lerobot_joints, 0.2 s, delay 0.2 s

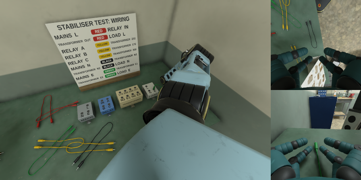R joints -16 88 -51 72 116 -101 -93, 7 -515 49, -83 48 -29, 50 87 0, 33, tips 19 -24 109, 19 24 109, -19 17 131, -19 -17 131. L joints 132 62 -118 98 110 -98 -16, 459 331 331, 0 0 -100, -67 74 0, 32, tips 19 24 109, 19 -24 109, -19 -17 131, -19 16 131. Torso joints 773. Base. Head -57 50. Camera 94 -65 618, 34 -54 -77, -84 -54 0
{"right_j1.pos": -16.1, "right_j2.pos": 88.0, "right_j3.pos": -50.7, "right_j4.pos": 72.5, "right_j5.pos": 115.6, "right_j6.pos": -100.5, "right_j7.pos": -92.9, "right_grip.pos": 29, "right_thumb_x.pos": 18.6, "right_thumb_y.pos": -24.3, "right_thumb_z.pos": 108.9, "right_index_x.pos": 18.6, "right_index_y.pos": 24.4, "right_index_z.pos": 109.3, "right_middle_x.pos": -18.6, "right_middle_y.pos": 17.1, "right_middle_z.pos": 130.9, "right_ring_x.pos": -18.6, "right_ring_y.pos": -17.3, "right_ring_z.pos": 130.6, "left_j1.pos": 132.3, "left_j2.pos": 62.4, "left_j3.pos": -118.1, "left_j4.pos": 97.6, "left_j5.pos": 109.7, "left_j6.pos": -97.9, "left_j7.pos": -15.8, "left_grip.pos": 28, "left_thumb_x.pos": 18.6, "left_thumb_y.pos": 23.8, "left_thumb_z.pos": 109.4, "left_index_x.pos": 18.6, "left_index_y.pos": -24.1, "left_index_z.pos": 109.1, "left_middle_x.pos": -18.6, "left_middle_y.pos": -16.5, "left_middle_z.pos": 130.7, "left_ring_x.pos": -18.6, "left_ring_y.pos": 16.3, "left_ring_z.pos": 130.6, "t1.pos": 772.9, "forward.pos": 0.0, "left.pos": 0.0, "turn_left.pos": 0.0, "pan.pos": -57.2, "tilt.pos": 50.4}

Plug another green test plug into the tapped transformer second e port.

{"right_j1.pos": -14.7, "right_j2.pos": 83.8, "right_j3.pos": -50.3, "right_j4.pos": 73.4, "right_j5.pos": 108.0, "right_j6.pos": -99.8, "right_j7.pos": -91.1, "right_grip.pos": 29, "right_thumb_x.pos": 18.6, "right_thumb_y.pos": -24.4, "right_thumb_z.pos": 109.0, "right_index_x.pos": 18.6, "right_index_y.pos": 24.5, "right_index_z.pos": 109.4, "right_middle_x.pos": -18.6, "right_middle_y.pos": 17.2, "right_middle_z.pos": 130.8, "right_ring_x.pos": -18.6, "right_ring_y.pos": -17.5, "right_ring_z.pos": 130.6, "left_j1.pos": 132.3, "left_j2.pos": 62.4, "left_j3.pos": -118.1, "left_j4.pos": 97.6, "left_j5.pos": 109.7, "left_j6.pos": -97.9, "left_j7.pos": -15.8, "left_grip.pos": 29, "left_thumb_x.pos": 18.6, "left_thumb_y.pos": 24.0, "left_thumb_z.pos": 109.5, "left_index_x.pos": 18.6, "left_index_y.pos": -24.4, "left_index_z.pos": 109.3, "left_middle_x.pos": -18.6, "left_middle_y.pos": -16.5, "left_middle_z.pos": 130.7, "left_ring_x.pos": -18.6, "left_ring_y.pos": 16.2, "left_ring_z.pos": 130.6, "t1.pos": 772.9, "forward.pos": 0.0, "left.pos": 0.0, "turn_left.pos": 0.0, "pan.pos": -57.2, "tilt.pos": 50.4}
